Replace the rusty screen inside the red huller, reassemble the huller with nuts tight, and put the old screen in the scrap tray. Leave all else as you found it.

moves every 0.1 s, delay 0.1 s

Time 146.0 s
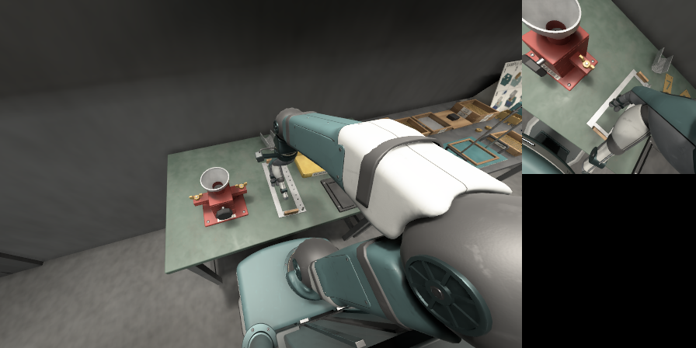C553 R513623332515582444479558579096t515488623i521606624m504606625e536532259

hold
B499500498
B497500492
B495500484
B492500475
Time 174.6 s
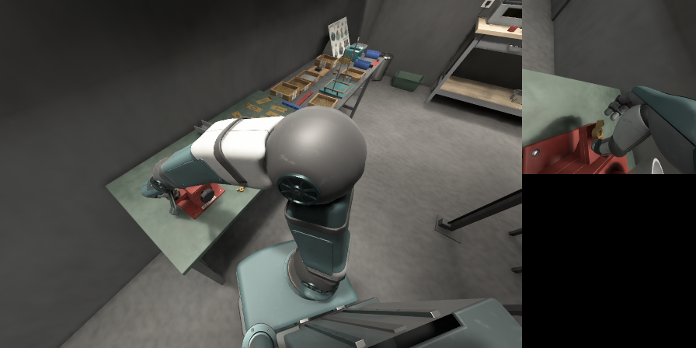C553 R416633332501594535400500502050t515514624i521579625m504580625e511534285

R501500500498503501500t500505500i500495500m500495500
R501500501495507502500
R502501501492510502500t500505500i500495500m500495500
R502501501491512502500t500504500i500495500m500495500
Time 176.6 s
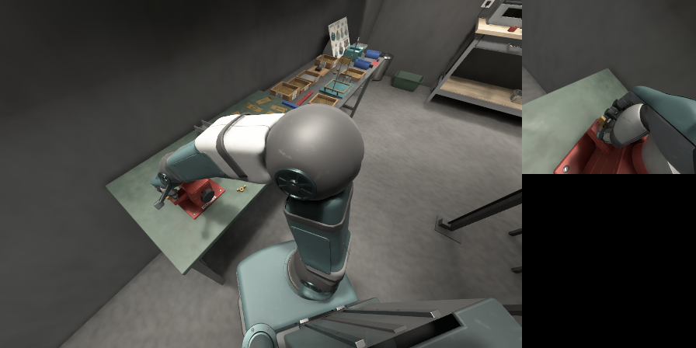C553 R419635333500600500412500548010t516533624i522558626m504559626e511534286

R501499500
R501498500i498488495
R501497500m500491496
R500491499
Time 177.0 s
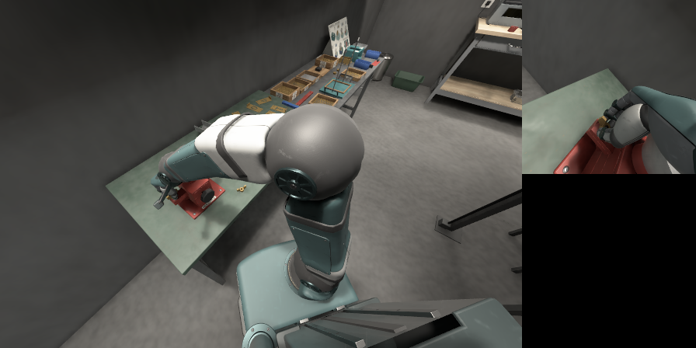C553 R419634333500600500412500548008t516535624i522556625m504558626e511534286

R498486498500499500500
R490484493500497500500t500513495i499490496
R479489488500495500500t500510497i500493498m501493497
R466502490500495500500
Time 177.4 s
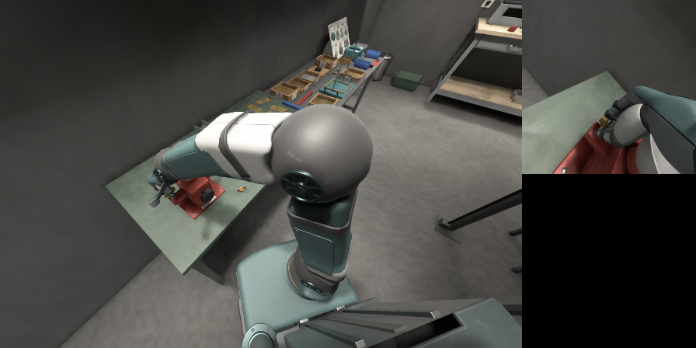C553 R417630331500600500412500547007t516535623i521556625m503558626e512534285

R457515495500495500500
R454527502t500512496i499493497m501493497
R457534507500498501500t500515495i499492496m501492496
R464539515500500501500t500517494i499491496
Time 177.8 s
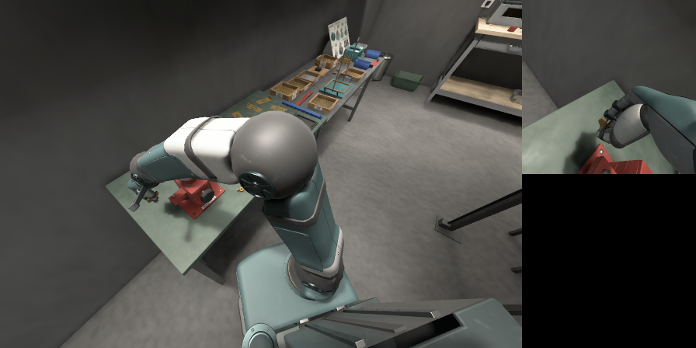C553 R403633329501600500409501541008t516534624i522555625m504558626e499539290

R471541520500501501500i499490496m501491496
R483538523500503501500
R494531523500503501500t500517494i498491497
R501523516500503501500
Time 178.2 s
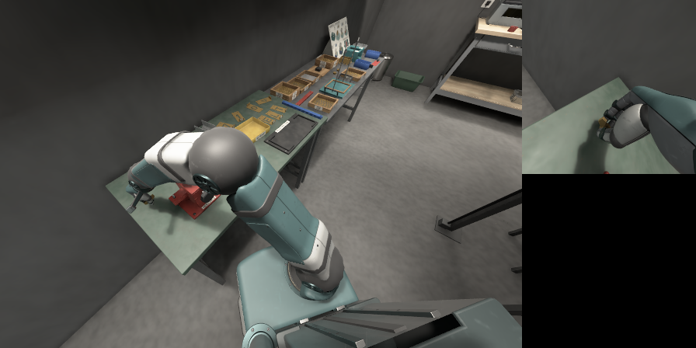C553 R389651336501600500409501542007t516534624i522554625m504558626e483549297

R501516508t500514495i499493497m500492496
R501509503t499511497i500494498m500493497
R501503501
hold
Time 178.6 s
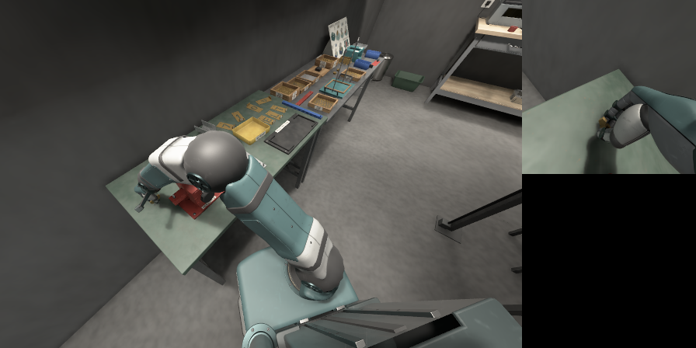C553 R388658341500600500410500544008t516534624i521555625m504558626e480553300

Rt500512496i499495498
Rt500509497i499496498m501495497
Rt500503499i500499499m500498499
R500501500t500499500i500501500m500501500
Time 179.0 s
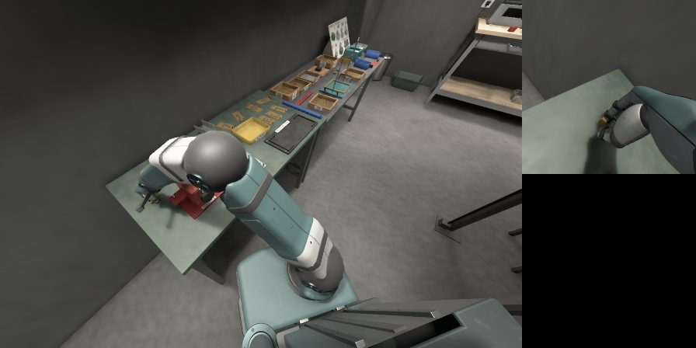C553 R389659341500600500410500544008t516534624i521555625m504558626e480553300

Rt500497500i500503500m500503500
Rt500495500i500505500m500505500
R500499500t500483500i500520500m500517500
R501496500t500468499i500529500m501533498
